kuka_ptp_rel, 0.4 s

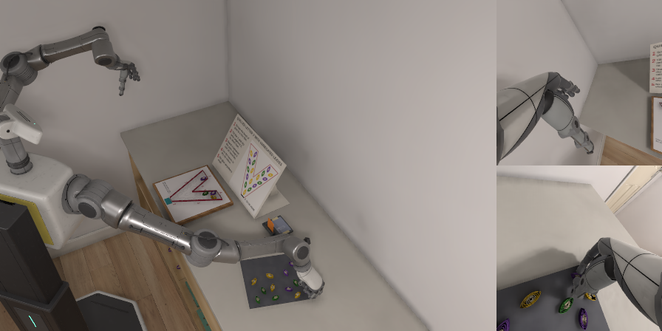R joints -4 69 -2 43 54 -62 74, 234 -960 13, 7 19 -98, -35 -91 -21, 1, tips 17 37 123, 19 62 125, 7 47 80, -11 43 71. L joints 109 34 -70 72 -103 87 -119, 672 -53 493, 0 0 -100, -100 0 0, 104, tips 9 10 133, 25 -112 135, 6 -113 135, -11 -113 131. Torso joints 773. Base. Camera -747 -995 1547, 70 20 -68, 29 -96 1

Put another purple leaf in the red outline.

R: PTP_REL {A1 -0.96, A2 0.47, A3 0.70, A4 1.36, A5 0.10, A6 -0.67, A7 0.51}
R: GRIP(0.0)
R: SET_thumb({thumb_x 0.0, thumb_y 1.3, thumb_z 0.2})
R: SET_middle({middle_x 0.1, middle_y 0.0, middle_z -4.7})
R: SET_ring({ring_x 0.0, ring_y 1.0, ring_z -4.4})
L: PTP_REL {A1 -0.02, A2 0.09, A3 0.02, A4 0.11, A5 0.01, A6 0.00, A7 0.02}
